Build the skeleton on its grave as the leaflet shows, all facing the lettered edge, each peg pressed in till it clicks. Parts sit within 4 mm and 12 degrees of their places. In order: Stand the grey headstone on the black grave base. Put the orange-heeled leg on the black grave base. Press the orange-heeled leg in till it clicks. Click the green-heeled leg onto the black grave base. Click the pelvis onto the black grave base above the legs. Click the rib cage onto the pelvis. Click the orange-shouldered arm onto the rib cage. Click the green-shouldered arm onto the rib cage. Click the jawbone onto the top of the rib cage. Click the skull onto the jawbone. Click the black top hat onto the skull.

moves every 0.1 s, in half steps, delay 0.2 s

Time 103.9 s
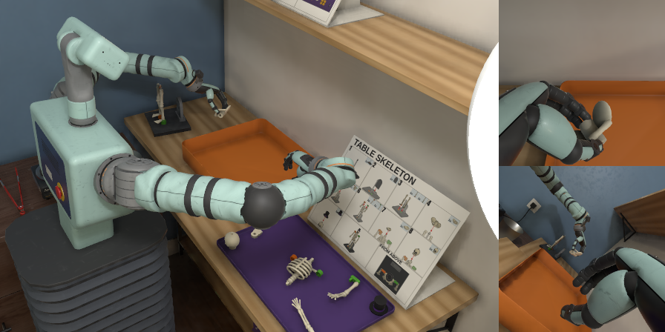C535 R532704535474586544457449575025t512521605i518558605m503558605e509662448 L475713645550572453442488419025t513480604i517443605m504443605e365675651

L437482567524490460500
L437484570529490464500
L438486571532490469500
L440488572535490475500
L437490573537488476500
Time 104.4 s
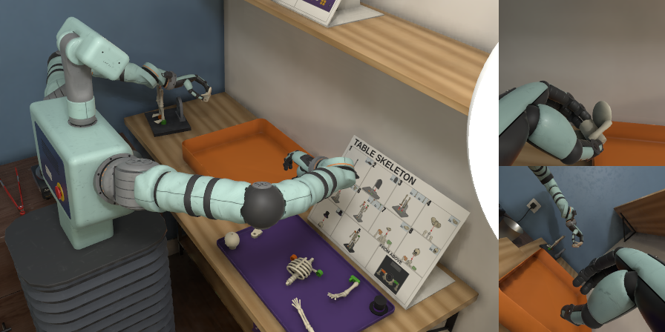C535 R532704535474586544457449575025t512521605i518558605m503558605e509662448 L460708665577559474451528417025t513480604i517443605m504443605e342679645

L432492576540488478500
L428492578542488482500
L426494571545488485500
L423498564547488486500
L425500556546490490500
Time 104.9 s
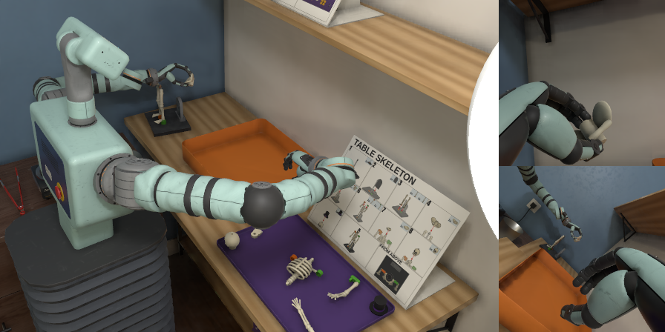C535 R532704535474586544457449575025t512520605i518558605m503558605e509662448 L444705684587549500465562430025t513480604i517443605m504443605e333696637

L426502546545492492500
L424506534546492493500t502487497i500507498m500505499
L427510524548494497500
L434516512545496498500
L445524505540498498500
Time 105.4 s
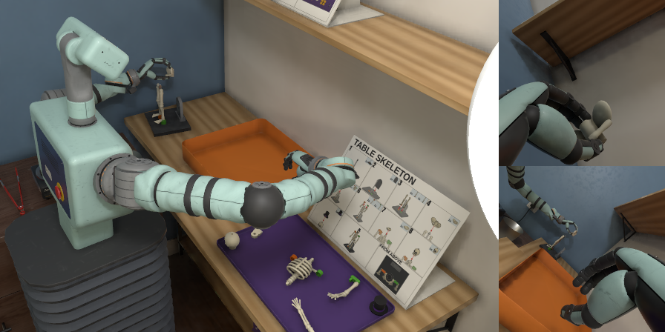C535 R532704536474586543457449575025t512521605i518558605m503558605e509662448 L422706699590535527475591467025t513480604i518443605m504443605e331718625

L463530501531498499500
L481532498522500502500
L493522499512500502500
L500512500
hold
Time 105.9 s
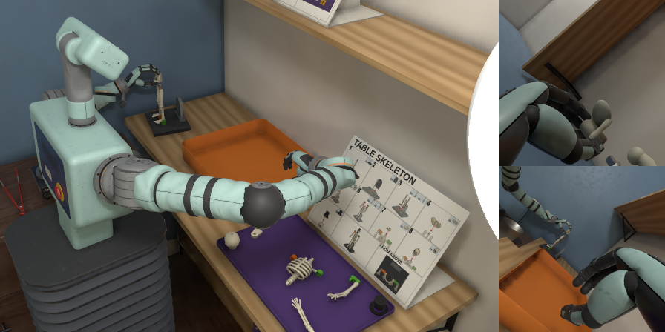C535 R532704536474586543457449575025t512520605i518558605m503558605e509662448 L413713700589526536475596491025t513480604i518443605m504443605e333724621

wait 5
L500496497
hold
hold
L498500499503500500500
L497504498503498500500
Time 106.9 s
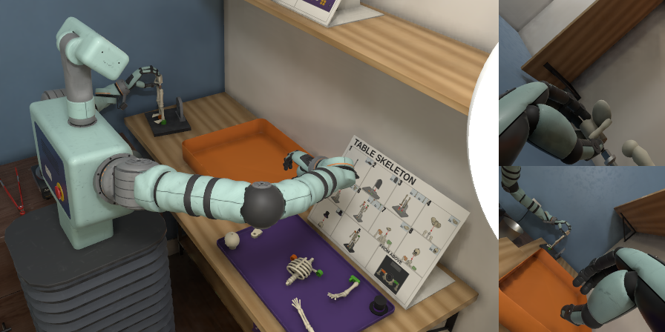C535 R532704536474586543457449575025t512521605i518558605m503558605e509662448 L413714700589526536475597492025t513480604i518443605m504443605e334725621

L498506496503498500500
L500506497504498501500
L498506499
L498506499
L498506499
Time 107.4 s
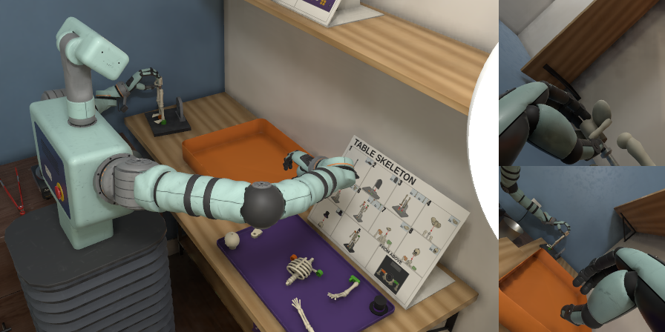C535 R532704536474586543457449575025t512521605i518558605m503558605e509662448 L413716700589525538475597494025t513480604i518443605m504443605e335727620

L498504499
L500502497
hold
hold
hold
L498502499t501481495i499513497m500508497
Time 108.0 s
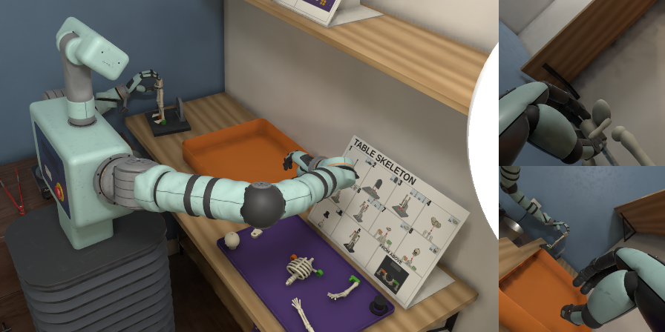C535 R532704535474586543457449575025t512521605i518558605m503558605e509662448 L413718700589525538475597494025t513479604i518442605m504442606e336727620

L498506499t501476492i499517495m500510496
L500510500m500511495
L500514500i500519493m501512495
L502516501t502480493m501513495
L502518501i500521493
hold
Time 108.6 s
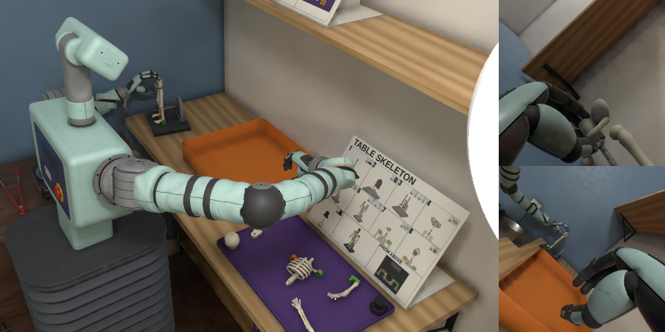C535 R532704535474586544457449575025t512521605i518558605m503558605e509662448 L413719700589524538476597495023t513475603i517440605m503440605e337728620

Lt503480492i500521494m500514496
hold
hold
L502508501
L502504501
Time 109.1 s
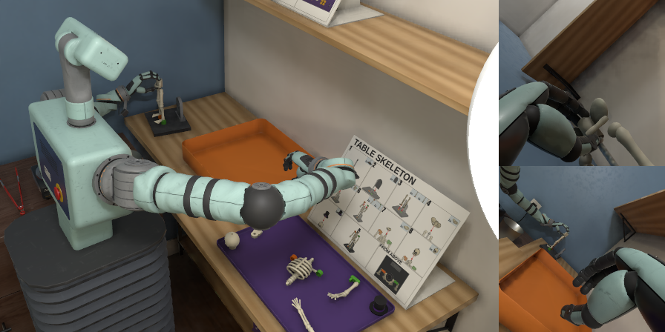C535 R532704535474586544457449575025t512521605i518558605m503558605e509662448 L413719700589524539476597495023t513473603i517438605m503438606e337728620

L500500500
L500494500
L500492500
L500490500t502479492i500518495m501511497
hold
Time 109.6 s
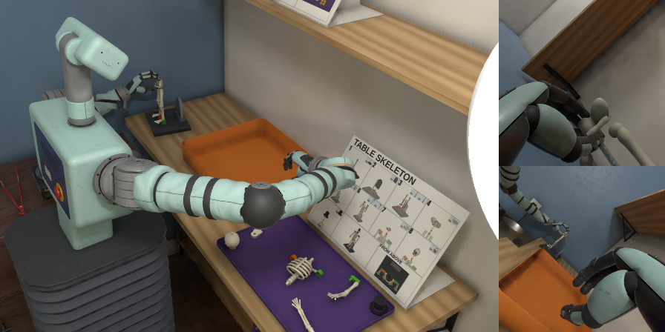C535 R532704536474586543457449575025t512520605i518558605m503558605e509662448 L413719700589525538476597494023t513476603i517440605m503440606e336728619

L500492497
hold
L500494497
Lt501481494i499511497m500506498
Lt500494498i500504499m500502499
Lt500501500i500499500m500499500
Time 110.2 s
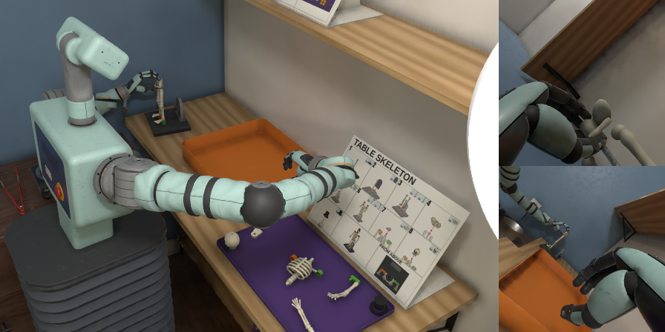C535 R532704536474586543457449575025t512521605i518558605m503558605e509662448 L413718700589525538475597494024t514478604i518442605m504442605e336727619

Li500498500
Lt500501500i500498500m500498500
Lt500501500i500497500m500497500
Lt500505500i500494500m500494500
Lt500508500i500494500m500493500
hold
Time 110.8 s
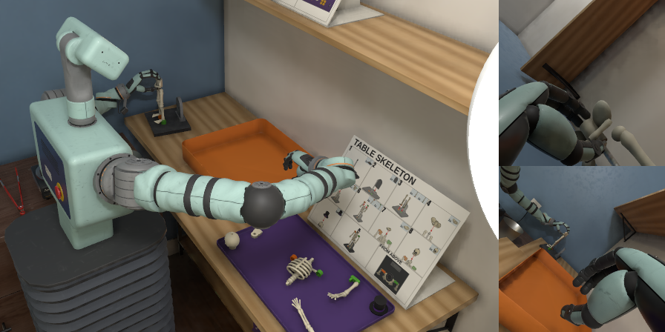C535 R532704536474586543457449575025t512521605i518558605m503558605e509662448 L413718700589525538475597494032t513483604i518438605m504438605e336727620

Lt500503500
Rt500498500i500502500m500502500
R496500492499498494500t500497500i500503500m500503500 L496496492
R496502482499496489500 L494494485e496508486
R493508467498496483500 L488490470
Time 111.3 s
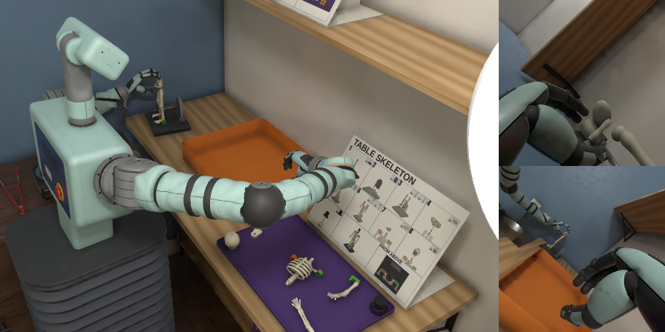C535 R532704535475587543455450575028t512519605i518560605m503560605e509661447 L413718700589525538475597494043t513488604i518434605m504433605e335727619

R491518450497494478500 L482484455
R488528432497492475500 L480476441
R488536422496490473500 L485466432
R489542417496492476500 L494454427
R491544419496492479500 L504446424503500500500
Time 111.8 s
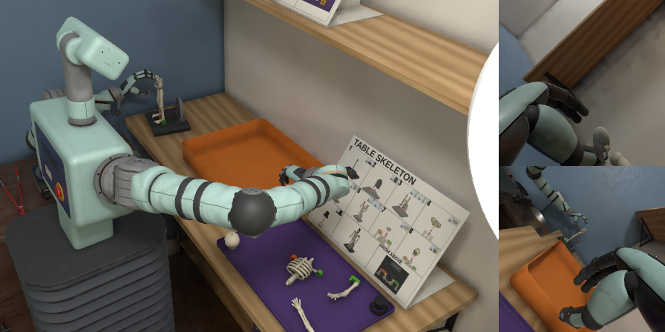C535 R530711520492592539441464573031t512518605i518561605m503561605e502659437 L409713687588526539475597494043t513488604i518434605m504433605e326728609

R491546424496492479500 L513438426
R492546427495494481500 L522436428
R490550429495494481500 L526440431
R491554431496492479500 L531446438
R494558437496492476500 L537460450500502497500
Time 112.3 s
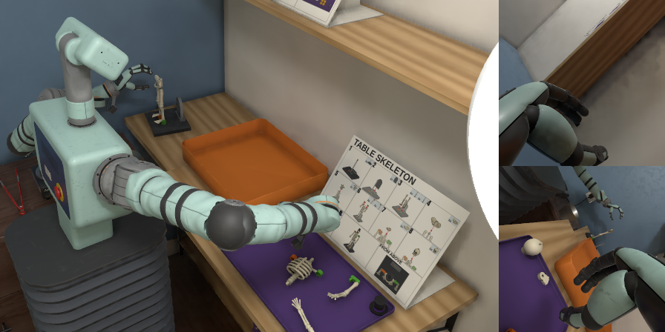C535 R528726499508593536431479570031t512518605i518561605m503561605e493657427 L413697666588526540474597494043t513488604i518434605m504433605e317725601

R495562442496492476500 L540476463
R498558458496494479500 L532490479
R498552473496494482500 L520498491
R498536486497496488500 L508500496498502499500
R499520494496498492500
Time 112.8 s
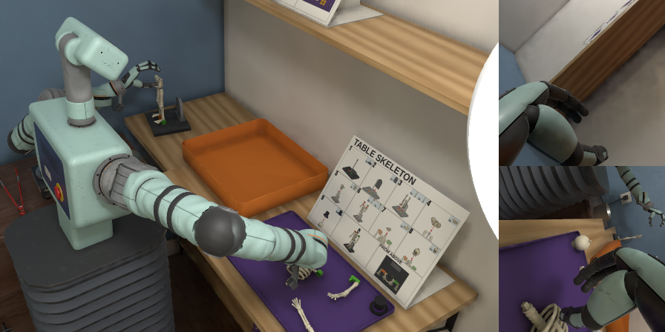C535 R527743485525590535424496565031t512518605i518561605m503561605e490658424 L422691657589525539476597494043t513488604i518434605m504433605e319725604

R500506497498500496500
hold
hold
hold
hold
hold
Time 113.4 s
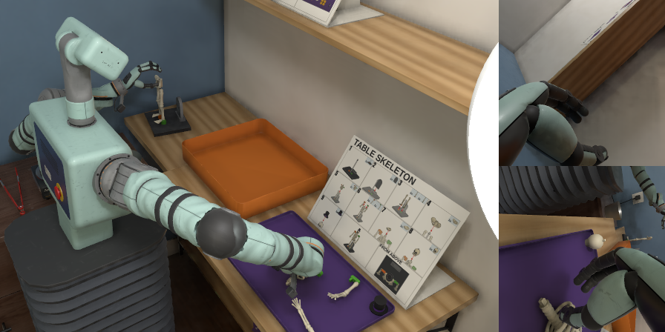C535 R528746484528590534424500564031t512518605i518561605m503561605e491658424 L422692657589525538476597494043t513488604i518434605m504433605e319725604

R499498502 L499498502
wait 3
R503510505
R507524511
R510536516
R514544518
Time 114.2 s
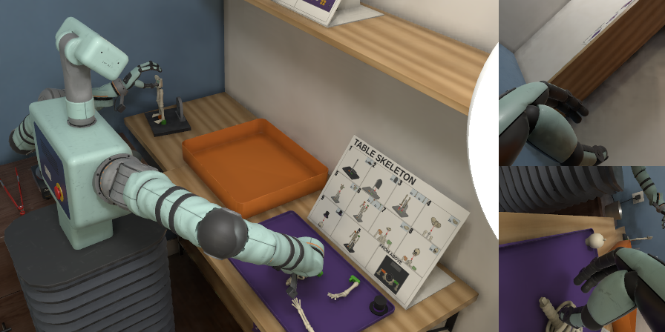C535 R528747485528590534424500564031t512518605i518561605m503561605e492659424 L422692657589525538476597494043t513488604i518434605m504433605e319725604

R512542517
R509532515e521520522
R504520508
R502510504
hold
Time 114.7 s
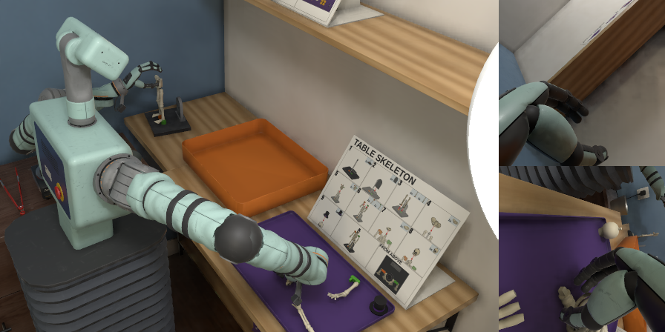C535 R532758489528590534423499564031t512518605i518561605m503561605e498667430 L423692657589525538476597494043t513488604i518434605m504433605e319725604

hold
Rt501505500i500498500m500498500
Rt501507500i500496500m500495500
hold
Rt500505500i500495500m500495500
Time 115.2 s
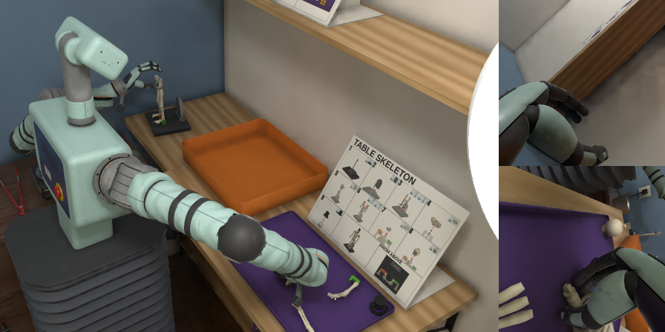C535 R532760490528590534424500564028t513520605i518560605m503560605e499668431 L422692657589525538476597494043t513488604i518434605m504433605e319725604

Rt500505500i500495500m500495500
Rt500505500i500495500m500495500
Rt500505500i500495500m500495500
Rt500505500i500495500m500495500
Rt500500499i500499500m500495500
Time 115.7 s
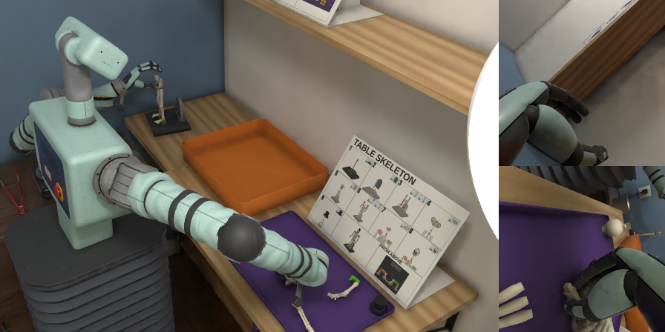C535 R532760490528590534424500564011t513528605i517553605m503552605e499668431 L422692658589525538476597494043t513488604i518434605m504433605e319725604

Rt500505498i500497499m500499499
Rt501513495i500493497m501498498
Rt502520493i500489496m501496498
Rt502520493i499488496m501495498
Rt502518493i499488496
hold
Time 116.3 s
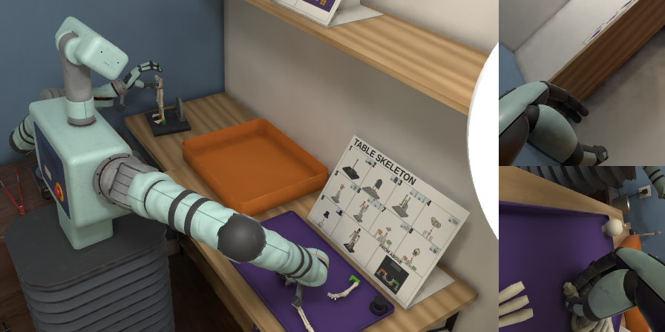C535 R532760490528590534424500564007t513531604i517552605m504550605e499668431 L422692657589525538476597494043t513488604i518434605m504433605e319725604

hold
R497492500
R497484500
R500480500t501512496i500491497m500496498
R498480499
hold
R497494500
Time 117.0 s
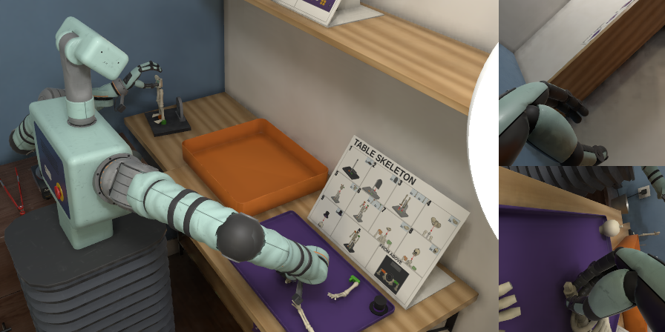C535 R532757490528590534424500565007t513531604i518552605m504550605e498666430 L423692657589525538476597494043t513488604i518434605m504433605e319725604

hold
hold
R498504499
R498510499
R498512499
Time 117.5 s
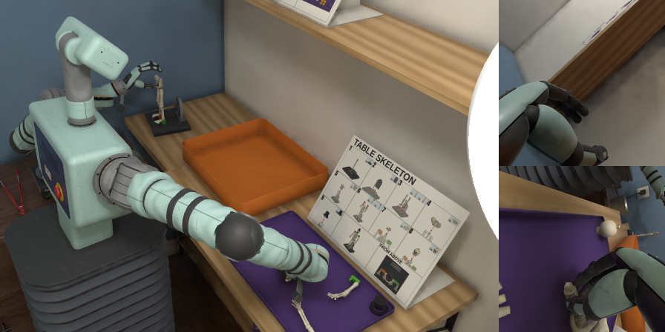C535 R532756490528590534424500564007t513531604i518552605m504550605e498666430 L423692657589525538476597494043t513488604i518434605m504433605e319725604

R498512499t501509497i500494498m500498499
Rt500503499i500498499m500499500
Rt499500500i500501500m500501500
Rt500499500i500501500m500502500
Rt500499500i500502500m500503500
